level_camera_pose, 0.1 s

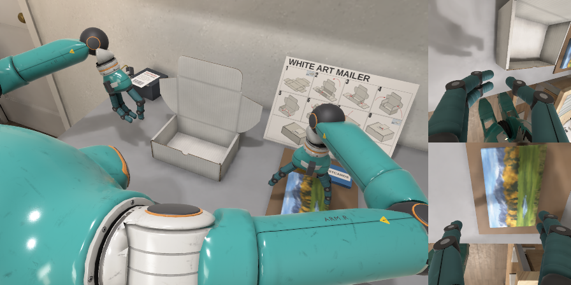R 264 607 505, 0 100 0, 95 0 -32, 126, tips 0 -75 146, 12 74 147, -12 74 147. L -214 550 727, 38 91 -16, 84 -42 -35, 20, tips 0 19 146, 12 -18 146, -12 -18 146. Base. Camera 1503, 3 67 75, 100 -5 0
R566652376500600500595500468126t500500500i500500500m500500500 L447638432538591484584458465020t500500500i500500500m500500500 B500500500

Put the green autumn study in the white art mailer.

Rm500499501 L447638432538591483584458465020t500500499 B525475498
